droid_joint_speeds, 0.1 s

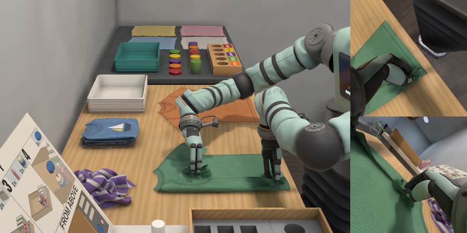R joints 49 41 -36 91 109 -60 -30, 537 -65 26, 9 36 -93, 22 90 37, 0, tips 13 40 101, 19 48 106, 4 46 104. L joints 85 28 -79 113 112 -112 45, 344 28 23, 5 67 -74, 5 74 67, 0, tips 14 -35 103, 18 -46 104, 3 -46 104. Torso joints 191. Base. Camera 856 1001 662, -22 -89 -40, -97 24 0

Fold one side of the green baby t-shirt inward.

[0.00, 0.00, 0.00, 0.00, 0.00, 0.00, 0.00, 1.00, 0.000, 0.000, 0.000, 0.000, 0.000, 0.000, 0.000, 0.000, 0.000, 0.00, 0.00, 0.00, 0.00, 0.00, 0.00, 0.00, 1.00, 0.000, 0.000, 0.000, 0.000, 0.000, 0.000, 0.000, 0.000, 0.000, 0.000, 0.000, 0.000, 0.00]
